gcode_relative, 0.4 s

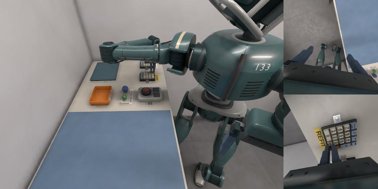R -127 -435 49, -8 -4 -100, 49 -87 0, 8. L 411 68 276, 0 0 -100, 0 -100 0, 110. Base. Camera 633 -68 586, -63 -39 -67, -50 87 -3

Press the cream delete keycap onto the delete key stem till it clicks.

T1 G91 G1 X0.0 Y0.0 Z-7.4 A0.0 B0.0 C0.0 S0.4
